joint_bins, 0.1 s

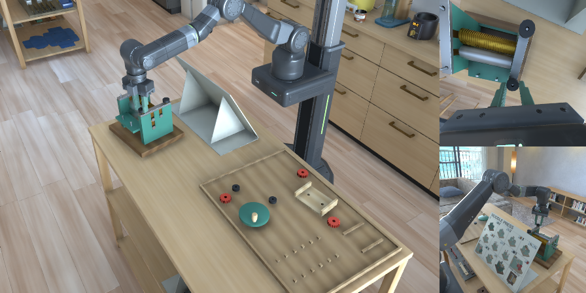R joints -7 65 34 0 81 160, 781 27 189, 0 0 -100, -46 89 0, 27. Torso joints 491. Base. Camera 1239 1306 1073, -41 -66 -63, -85 53 0

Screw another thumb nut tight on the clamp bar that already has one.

128 128 128 128 128 130 97 128 128 128 128
